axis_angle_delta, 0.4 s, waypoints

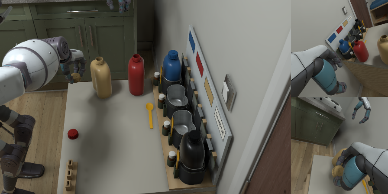R 487 -30 191, 0 -1 -100, 35 94 -1, 35, tips 22 30 153, 34 86 154, 9 85 154. L 630 386 283, 12 -9 -99, -81 57 -15, 52, tips 21 -22 153, 34 -94 155, 9 -95 154. Base. Camera 817 -1060 1102, -2 71 -70, 100 4 1

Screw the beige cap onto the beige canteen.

right position: 3.9 4.4 6.6; rotation: 0.11 0.52 -0.84 0.4; gripper: 2.0; thumb: 0.3 3.4 -1.1; index: -0.2 -1.7 -0.5; middle: -0.1 -1.6 -0.6
left position: 0.0 -0.1 0.0; gripper: 5.3; thumb: 0.0 0.0 0.0; index: 0.0 0.0 0.0
